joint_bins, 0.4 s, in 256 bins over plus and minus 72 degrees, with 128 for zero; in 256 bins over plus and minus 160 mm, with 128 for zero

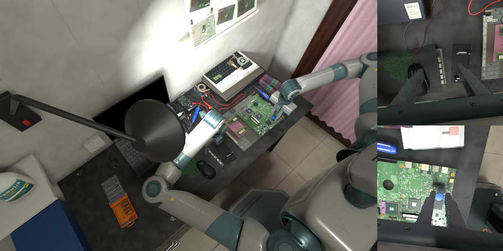R joints 84 66 -101 130 77 -79 -23, 442 -337 43, 0 0 -100, -100 4 0, 24. L joints 78 27 -79 114 82 -99 85, 523 75 120, 0 0 -100, 0 -100 0, 80. Torso joints 639. Base. Camera 243 392 1131, 39 -27 -88, -64 -76 -5

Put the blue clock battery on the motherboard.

126 128 127 127 126 130 128 1 128 128 128 128 128 128 128 159 128 128 128 128
